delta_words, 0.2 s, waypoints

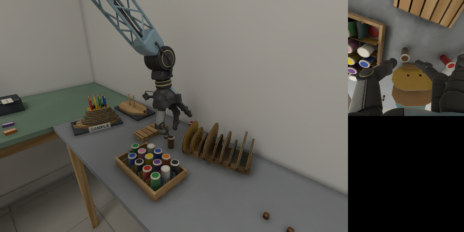R -7 386 639, 15 99 -5, 49 -3 87, 46, tips 0 -36 176, 30 125 157, 0 33 178, -30 125 157. Base. Camera 477, 1 45 89, 100 -2 0

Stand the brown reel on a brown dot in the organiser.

R down 4 near 1 tipaway 0 open 1t500499500i500499501m500500500r500499501 B500500500
